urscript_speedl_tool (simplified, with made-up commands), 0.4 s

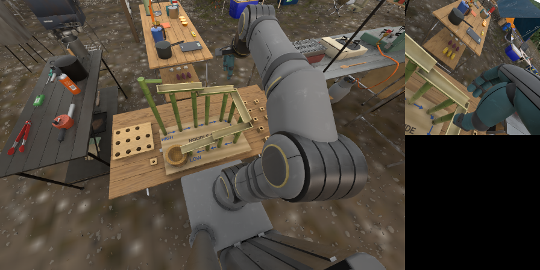R 96 318 474, 0 100 0, -10 0 100, 40, tips 13 13 104, 18 65 105, 4 66 105. Base. Head -17 59. Camera 817, 0 85 52, 100 0 0

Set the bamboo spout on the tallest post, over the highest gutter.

halt
